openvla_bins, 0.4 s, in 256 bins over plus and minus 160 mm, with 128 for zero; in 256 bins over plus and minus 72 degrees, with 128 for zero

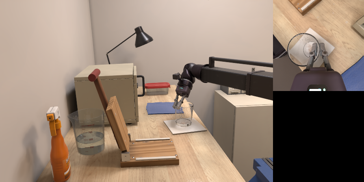R 180 68 1066, -41 85 -34, -78 -12 62, 6. Camera 434, -5 -97 -25

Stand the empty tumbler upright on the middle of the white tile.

129 133 129 128 128 128 0
